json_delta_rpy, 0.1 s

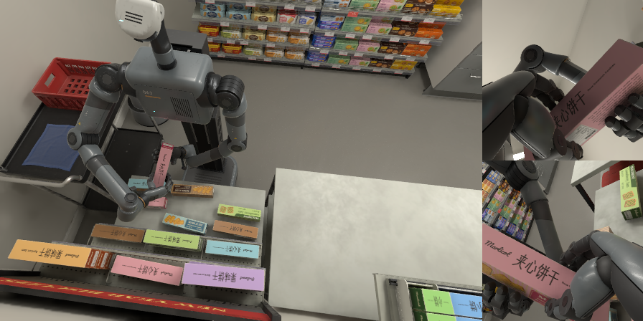R 311 -71 240, -90 -30 -32, -17 91 -39, 46, tips 17 14 123, 26 76 125, 6 76 124, -15 77 120. L 243 -68 263, 65 30 70, -10 95 -31, 60, tips 17 -8 124, 27 -85 125, 6 -84 125, -16 -84 121. Base. Camera 662 366 1254, -44 -7 -89, -18 98 1

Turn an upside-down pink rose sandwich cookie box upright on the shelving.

{"right": {"grip": 0.32}, "left": {"position": {"x": -12.3, "y": -1.1, "z": -14.0}, "rotation": {"roll": -0.7, "pitch": 1.9, "yaw": 0.0}, "grip": 0.66, "thumb": {"thumb_x": -0.1, "thumb_y": 4.9, "thumb_z": 0.1}, "index": {"index_x": 0.4, "index_y": -3.7, "index_z": 0.1}, "middle": {"middle_x": 0.0, "middle_y": -4.9, "middle_z": 0.1}, "ring": {"ring_x": -0.3, "ring_y": -4.5, "ring_z": 0.1}}}
